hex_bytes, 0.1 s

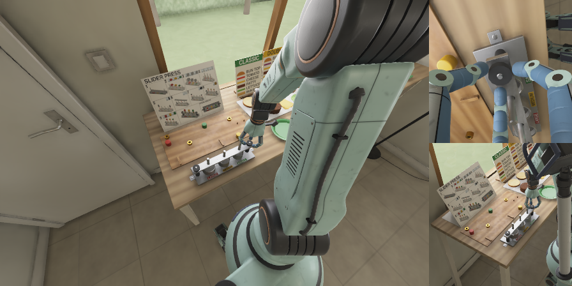R 174 572 412, 0 100 0, -34 0 -94, 35, tips 0 -26 147, 22 13 147, -22 13 147. Base. Head -30 55. Camera 670, 0 82 58, 100 0 0

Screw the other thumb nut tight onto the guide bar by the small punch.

80080180B800800800C0D800800800800800800800800800800800800800800
